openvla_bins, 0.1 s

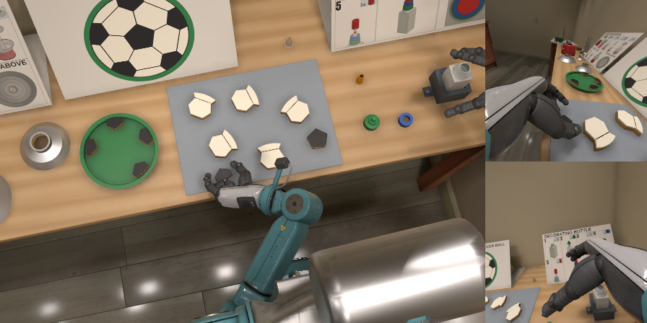R 407 -151 1154, -78 -5 62, 15 -98 11, 96, tips 15 -12 123, 21 106 124, 4 106 125. L -47 22 1338, -35 -53 77, 89 -44 11, 30, tips 15 -16 125, 15 -78 125, 6 -43 74. Base. Camera 1352, 0 -25 -97

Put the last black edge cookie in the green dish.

128 128 128 128 128 128 255 128 128 128 128 128 128 128 128 128 130 128 128 128 128 128 77 128 128 128 128 128 128 128 128 128 128 128 128
